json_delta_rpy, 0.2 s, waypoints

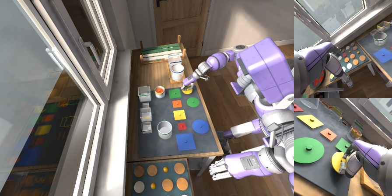R 385 -374 27, 4 0 -100, 100 7 4, 3, tips 18 33 106, 19 59 108, 6 44 67, -10 41 59. L 406 271 339, 0 0 -100, -100 0 0, 96, tips 15 12 123, 21 -106 124, 4 -106 125, -13 -107 122. Base. Camera 626 380 915, 8 -63 -77, -99 5 -13

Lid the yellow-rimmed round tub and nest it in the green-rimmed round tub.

{"right": {"position": {"x": 45.5, "y": -0.7, "z": 23.8}, "rotation": {"roll": 0.0, "pitch": 0.1, "yaw": -2.8}, "grip": 0.00, "thumb": {"thumb_x": 0.6, "thumb_y": 4.4, "thumb_z": -2.1}, "index": {"index_x": 0.9, "index_y": -5.8, "index_z": -2.8}, "middle": {"middle_x": 0.0, "middle_y": 0.0, "middle_z": -2.0}, "ring": {"ring_x": 0.0, "ring_y": 0.4, "ring_z": -1.0}}, "left": {"position": {"x": 0.5, "y": -0.2, "z": -0.2}}, "base": {"forward": 0.1, "left": 0.1, "turn_left": 0.0}}
